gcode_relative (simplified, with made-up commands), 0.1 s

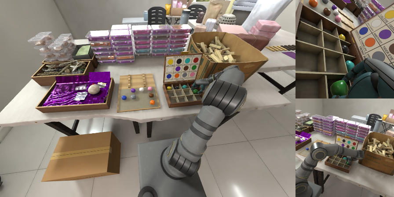R 428 -241 33, 0 0 -100, 71 70 0, 17, tips 13 19 104, 13 59 105, 6 38 53. Base. Camera 15 148 526, 62 -9 -78, -14 -99 0

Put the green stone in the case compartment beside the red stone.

G91 G1 X0.1 Y0.1 Z-0.5 A0.0 B0.0 C0.0 S17.0
M100 (thumb) 0.0 -3.0 0.0
M100 (index) 0.0 3.1 0.0
